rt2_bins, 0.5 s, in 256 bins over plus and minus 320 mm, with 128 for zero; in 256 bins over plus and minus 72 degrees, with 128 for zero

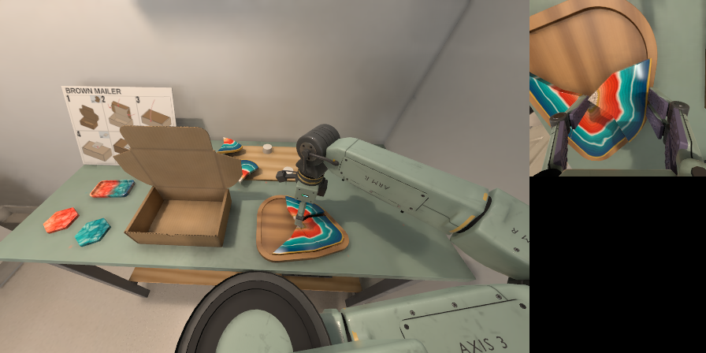R 522 -161 44, 0 -1 -100, 90 -43 0, 84. Base. Camera 235 -10 515, 68 -8 -73, -12 -99 0

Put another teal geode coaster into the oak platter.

0 127 128 125 129 128 127 98 128 128 128
